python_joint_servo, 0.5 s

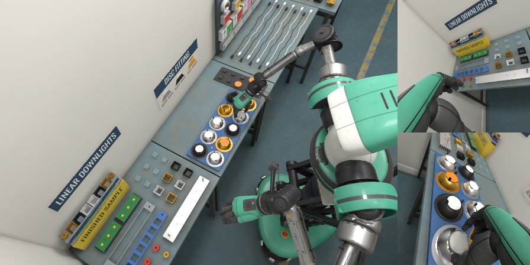R joints 56 102 -86 118 99 -20 -27, 362 -384 52, 1 0 -100, 86 51 1, 29, tips 15 16 125, 15 77 126, 7 44 74, -10 40 66, -21 39 59. L joints 77 62 -36 128 73 -106 53, 413 220 386, 0 0 -100, -100 0 0, 96, tips 15 12 123, 21 -106 124, 4 -106 125, -13 -107 122, -28 -104 102. Torso joints 289. Base. Camera 488 451 1318, 7 -49 -87, -100 -2 -7
right.servo_j([0.976, 1.772, -1.501, 2.054, 1.722, -0.356, -0.464])
right.gripper.move(0.029)
right.move_thumb(0.015, 0.016, 0.125)
right.move_index(0.015, 0.077, 0.126)
right.move_middle(0.007, 0.044, 0.074)
right.move_ring(-0.010, 0.040, 0.066)
right.move_little(-0.021, 0.039, 0.059)
left.servo_j([1.340, 1.076, -0.625, 2.240, 1.283, -1.855, 0.920])
left.gripper.move(0.096)
left.move_thumb(0.015, 0.012, 0.123)
left.move_index(0.021, -0.106, 0.124)
left.move_middle(0.004, -0.106, 0.125)
left.move_ring(-0.013, -0.107, 0.122)
left.move_little(-0.028, -0.104, 0.102)
torso.move(0.289)
base.move(0.000, 0.000, 0.000)

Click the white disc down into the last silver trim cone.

right.servo_j([0.977, 1.775, -1.480, 2.061, 1.693, -0.392, -0.425])
right.gripper.move(0.010)
right.move_thumb(0.015, 0.030, 0.125)
right.move_index(0.015, 0.063, 0.126)
